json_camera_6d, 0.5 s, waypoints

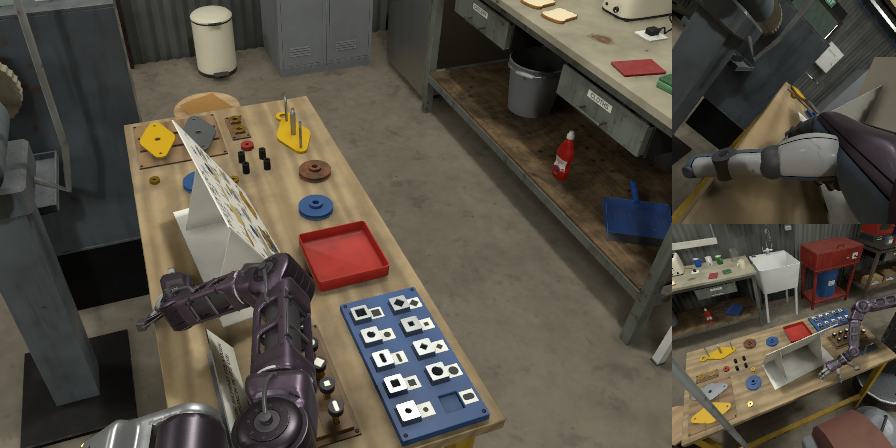R -357 165 1373, -13 47 87, -30 -86 42, 81, tips 75 -7 82, 17 91 104, 4 90 105, -8 34 55, -18 33 50. Base. Camera 1843, 1 -76 -65
{"arm": {"position": [-0.357, 0.165, 1.373], "rotation": [-0.945, 0.210, -0.252, -0.302, -0.857, 0.418], "gripper": 0.081, "thumb": [0.075, -0.007, 0.082], "index": [0.017, 0.091, 0.104], "middle": [0.004, 0.090, 0.105], "ring": [-0.008, 0.034, 0.055], "little": [-0.018, 0.033, 0.050]}, "base": [0.000, 0.000, 0.000]}

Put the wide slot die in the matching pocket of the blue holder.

{"arm": {"position": [-0.356, 0.135, 1.347], "rotation": [-0.945, 0.210, -0.252, -0.302, -0.855, 0.421], "gripper": 0.078, "thumb": [0.088, -0.001, 0.070], "index": [0.018, 0.089, 0.105], "middle": [0.004, 0.090, 0.105], "ring": [-0.008, 0.034, 0.055], "little": [-0.018, 0.032, 0.050]}, "base": [0.000, 0.000, 0.000]}
